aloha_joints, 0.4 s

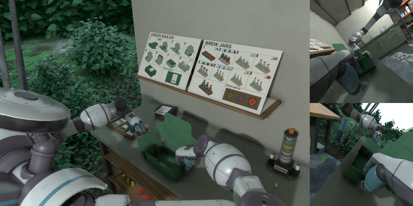R joints 114 54 -96 103 111 -45 -44, 700 -131 41, 2 9 -100, 17 98 9, 0, tips 22 47 152, 25 72 153, 9 56 77. L joints 82 44 -46 76 125 -83 -80, 750 200 66, -8 -49 -87, 14 86 -50, 20, tips 22 -30 153, 23 -86 154, 9 -54 92. Torso joints 381. Camera -79 -652 918, 67 58 -46, 63 -77 -7
[1.427, 0.761, -0.796, 1.324, 2.188, -1.448, -1.400, 0.17, 0.022, -0.030, 0.153, 0.023, -0.086, 0.154, 0.009, -0.054, 0.092, 1.984, 0.935, -1.675, 1.790, 1.942, -0.786, -0.776, 0.00, 0.022, 0.047, 0.152, 0.025, 0.072, 0.153, 0.009, 0.056, 0.077, 0.381]

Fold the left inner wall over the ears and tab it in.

[1.428, 0.732, -0.793, 1.397, 2.184, -1.387, -1.326, 0.20, 0.022, -0.027, 0.153, 0.022, -0.090, 0.154, 0.009, -0.054, 0.093, 1.976, 0.931, -1.677, 1.782, 1.945, -0.785, -0.783, 0.00, 0.022, 0.054, 0.149, 0.026, 0.065, 0.151, 0.009, 0.056, 0.078, 0.381]
